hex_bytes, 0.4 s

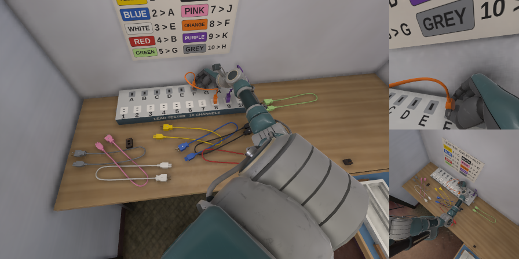R 2 618 650, -75 66 -5, -11 -6 99, 6, tips 17 33 124, 16 62 125, 7 45 63, -10 43 56, -22 42 51. Base. Head -45 57. Camera 692, 0 84 54, 100 0 0

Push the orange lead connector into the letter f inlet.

7CA7F38387F880D7F9FFF800800800800800800800800800800800800800800800800800800800800
